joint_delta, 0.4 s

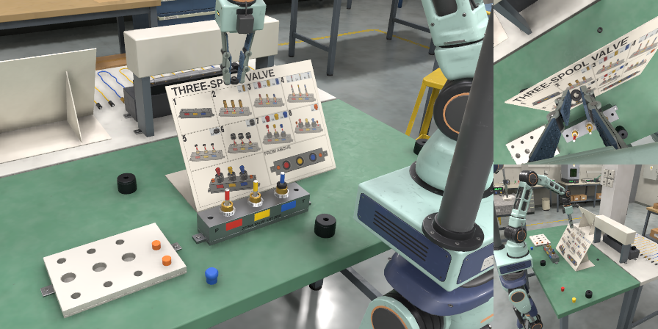R joints -30 20 -10 99 -4 51 38, 531 167 290, 22 -4 -98, -24 -97 -1, 22. Torso joints 444. Base. Camera -436 733 695, 73 -46 -50, -52 -85 2

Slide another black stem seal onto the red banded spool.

R420466526639462403579497 B500500500
